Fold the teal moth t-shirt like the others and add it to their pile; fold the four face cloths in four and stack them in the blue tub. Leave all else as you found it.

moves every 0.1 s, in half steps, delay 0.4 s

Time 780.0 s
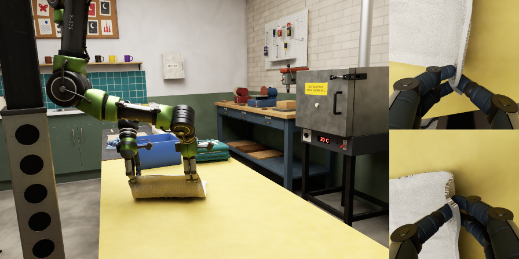C510 R494584494507600507492508401000t500493645i512505647m488504648e407503462 L441584500507600507492508401000t500507646i512494647m488494647e371505563

R508502552486502500500 L504504551487502501500
R508506552486502500500 L504508551486502503500
R509508550486502500500 L501510552484502501500
R509510550486500500500 L502512550484500501500
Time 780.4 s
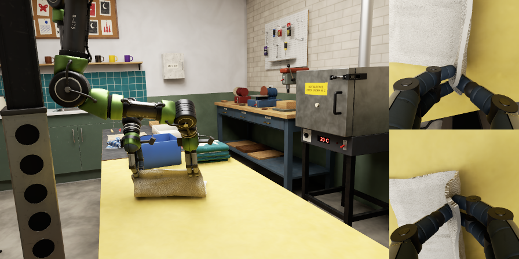C510 R495582502506600502491502400000t500493645i512505647m488504648e411504460 L443582508507600501492502400000t500507646i512494647m488494647e366505565

R509512550484500501500 L502514550484500501500
R507514549486500503500 L500518549484500501500
R507518549486500503500 L500520549486500503500
R507522546486500503500 L500524546486500503500
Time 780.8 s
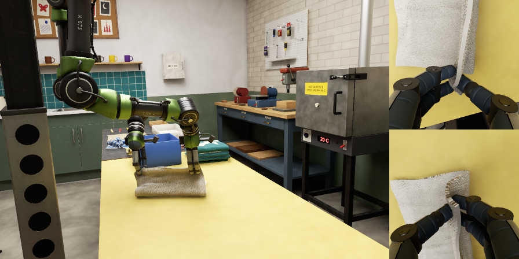C510 R496583510506600494490494401000t500493645i512505647m488504648e416504460 L444583516506600494491495401000t500507646i512494647m488494647e364505564

R505526545486500503500 L499526543487500505500
R506528543486500503500 L499530540487500505500
R505530542488500504500 L500532539487500505500
R506530541488500504500 L500534539488500504500
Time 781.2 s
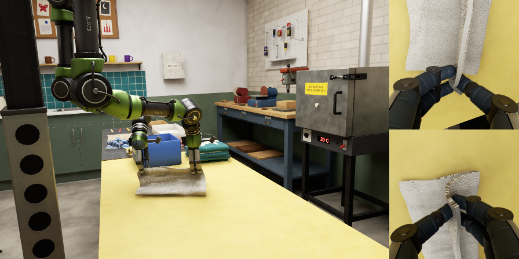C510 R497587518504599484491484402000t500493645i512505647m488504648e426505464 L445587525505599484491485402000t500507646i512494647m488494647e364505562

R505530538488500504500 L498534538488500504500
R505530535489500502500 L499532533488500504500
R504528529490500500500 L498530528489500502500
R502524521491498499500 L498524520492500502500
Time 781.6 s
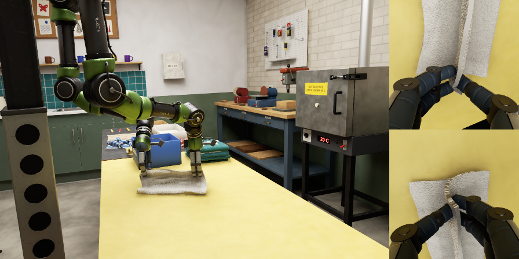C510 R498592525502597476492476403000t500493645i512505647m488504648e434505470 L445592531502597476492476403000t500507646i512494647m488494647e368505561

R503516517 L497520515494500501500
R502508508497500501500
R501502506 L493506503
hold
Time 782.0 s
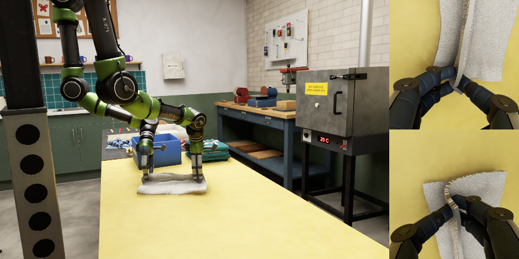C510 R498597531500595469492469405000t500493645i512505647m488504648e440504477 L446597537501595469493469405000t500507646i512494647m488494647e373505561

hold
hold
R503498502499500497500t500526484i500480489m500477487 L496500502t500473484i500521489m500522489
R504498505t500515491i500490494m500489493 L497500505t500485491i500510494m500510494
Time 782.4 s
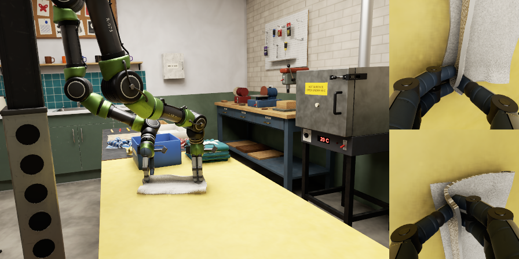C510 R498599532500595467493467406000t500493645i512505647m488504648e442503479 L446599538501595468493468406000t500508646i512494647m488494647e375505562

R503496507t500493498i500510499m500512499 L497498508t500508498i500489499m500489499
R503496509t500477500i500523500m500524500 L497498508t500523500i500480500m500474500
R503496509t500473501i500526500m500522499 L497498508t500527500i500474499m500473500
R500498510t500478501i500521500m500522499 L499498509t500525501i500477500m500478500
R499498509t500491500i500510500m500511499 L500498507t500511500i500488500m500490500
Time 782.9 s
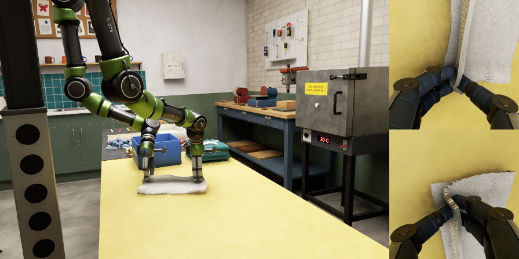C510 R498600532500594467492467406000t500493645i512505646m488504647e442503479 L446599539500595468493468406000t500508645i512493647m488494647e375505562

R497498508i500503500 L500498507
R498498506 L500498507t500499500
R498498506 L500498507
R500498507 L500498507
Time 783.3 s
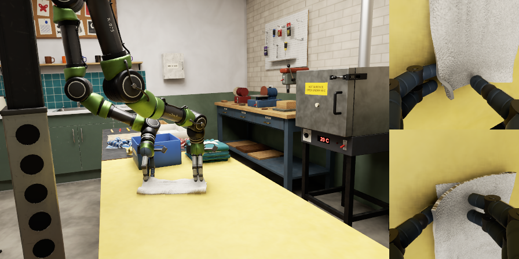C510 R499599534501594467492467406040t500470645i512528646m488526646e443503480 L446599540500595468493468406045t500532645i512470646m488469647e375505562

R500496507 L500498507
R500496507 L500498507
R499496509 L500498510
R500492514504500501500 L500494514504500498500
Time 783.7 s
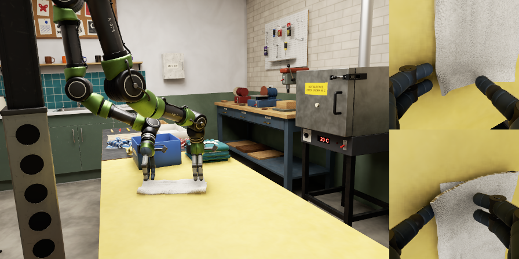C510 R499599535501594467492467406047t500467645i512531646m488531646e443503481 L446599542500595468493468406053t500535645i512466647m488465647e376505562

R501486523510500500500 L501486520508502498500
R502472528516500499500 L500472524516502499500
R501460530521502498500 L501458527521502498500
R500448522524502497500 L498446523524500497500
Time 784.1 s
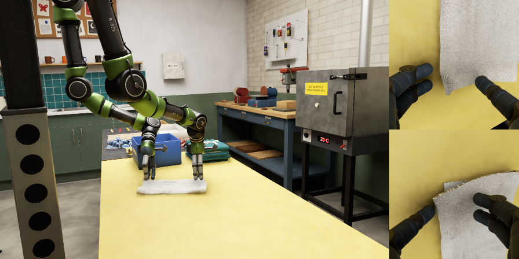C510 R499599537501594467492467406047t500467645i512531646m488531646e444503482 L446599543500595468493468406053t500535645i512466647m488465647e376505562

R500444510526500498500 L499442519526500498500
R502454497520492499500 L500448514521500498500
R504470488513482499500 L501460516516502499500
R503484485506472499500 L500472514508500498500
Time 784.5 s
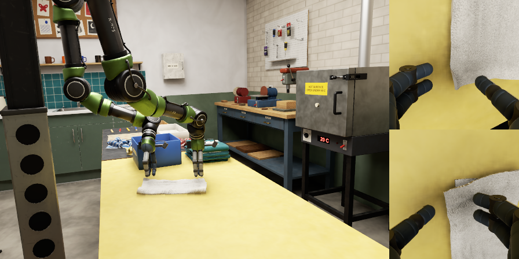C510 R500594542501597476492476403047t500467645i512531646m488531646e441503479 L446594548501597476492476403053t500535645i512466647m488465647e371505561

R505492486502464497500 L503480514507500497500
R503494485499460497500 L501484513
R501494484499458497500 L501484513504500498500
R501494484499458497500 L498484513504500498500
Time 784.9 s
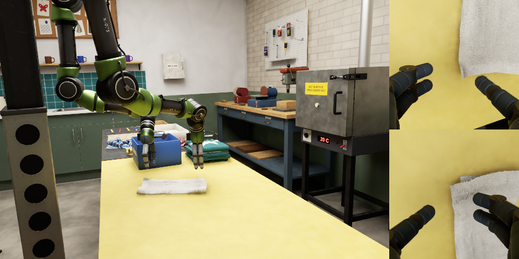C510 R500587542502599486495487401047t500467645i512531646m488531646e438504475 L446586551502599487491487401053t500535645i512466647m488465647e367505560

R503496482501458498500 L498484513506500499500
R504498481500460500500 L500484514506500499500
R502498480498460499500 L501484516504500498500
R504496481498458499500 L501484516504500498500
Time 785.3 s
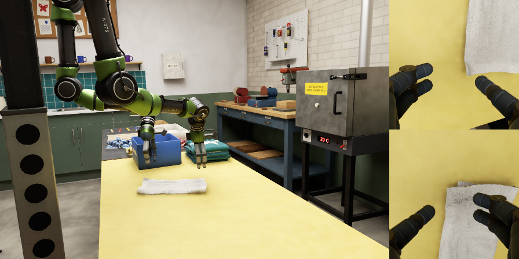C510 R501586540507599488520487403047t500467645i512531646m488531646e438504474 L447583554504599490491490401053t500535645i512466647m488465647e365505560

R504496481499458497500 L501484516504500498500
R504496481499458497500 L500482517504500498500
R502496480499460497500 L500482517505500496500
R503496478498460499500 L499482516
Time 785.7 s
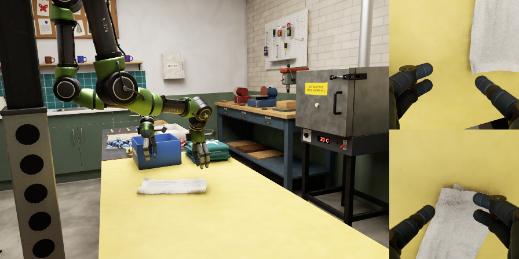C510 R502586537511599490542487410047t500467645i512531646m488531646e439504474 L447580556505600493491493401053t500535645i512466647m488465647e364505559

R505496479498458499500 L500484514506500499500
R505496479498458499500 L501484516506500499500
R505498479499458497500 L501484516506500499500
R504498481499458497500 L501482516505500496500
